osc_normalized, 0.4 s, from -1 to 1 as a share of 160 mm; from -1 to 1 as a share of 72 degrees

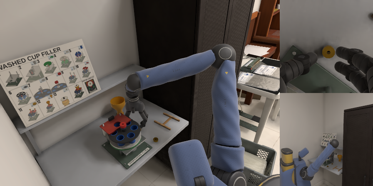R 618 -143 59, 0 0 -100, -71 -70 0, 32, tips 0 -28 176, 15 26 178, -15 27 178. Base. Camera -143 290 838, 71 -45 -54, -58 -81 -10

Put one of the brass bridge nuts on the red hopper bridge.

[-0.002, -0.004, -0.042, -0.001, -0.001, 0.013, 0.57, 0.000, 0.000, 0.000, 0.000, 0.000, 0.000, 0.000, 0.000, 0.000, 0.000, 0.000, 0.000]
